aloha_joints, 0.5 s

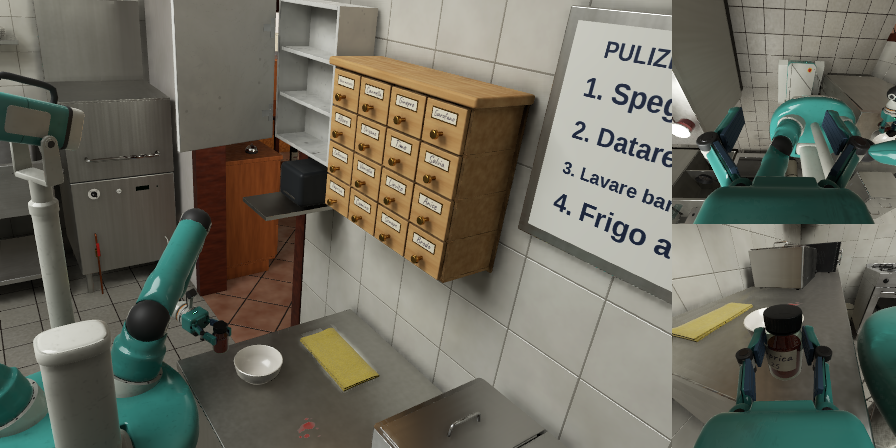R joints 33 45 137 -53 95 21, 81 -400 968, -94 -35 -1, -35 94 0, 46. L joints -24 16 56 -20 115 17, 415 197 1323, 0 0 -100, 0 -100 0, 96. Torso joints 575. Camera -1155 73 1943, 75 -52 -41, -54 -84 8
[-0.421, 0.284, 0.971, -0.353, 2.009, 0.289, 1.00, 0.581, 0.782, 2.398, -0.916, 1.655, 0.364, 0.48, 0.575]

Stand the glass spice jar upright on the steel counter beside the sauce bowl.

[-0.420, 0.282, 0.974, -0.352, 2.009, 0.289, 1.00, 0.609, 0.873, 2.355, -0.943, 1.630, 0.403, 0.38, 0.575]
